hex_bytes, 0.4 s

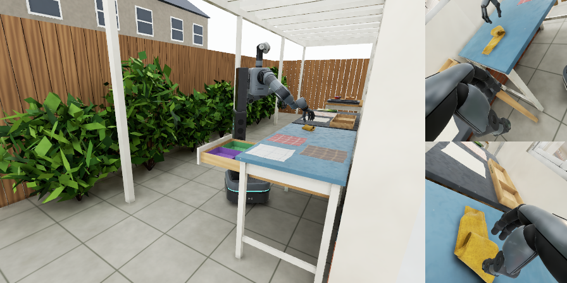R 894 394 2057, 14 99 8, 86 -16 49, 48, tips 16 15 124, 26 78 125, 6 79 125, -15 79 121. L 790 353 2571, -2 100 -1, -47 0 88, 52, tips 17 -13 124, 27 -81 125, 6 -81 124, -16 -81 121. Base. Camera 1297, 0 29 96, 100 -1 0

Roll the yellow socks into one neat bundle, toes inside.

7D47D98C87D77EE87E7C4800800800800800800800800800800800800800800800800800800750800800800800800800800800800800800800800800800
